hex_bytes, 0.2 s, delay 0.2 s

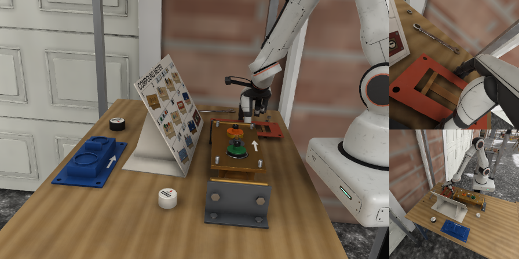R 224 492 1190, 0 100 0, 5 0 100, 136, tips 22 -15 175, 33 147 177, 9 147 178, -14 57 94, -30 56 85. Base. Camera 516, 2 40 92, 100 -6 0

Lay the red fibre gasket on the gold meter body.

8037FC7FC80080080008D80188180D80079A80D8007C2800800800800800800800800800800
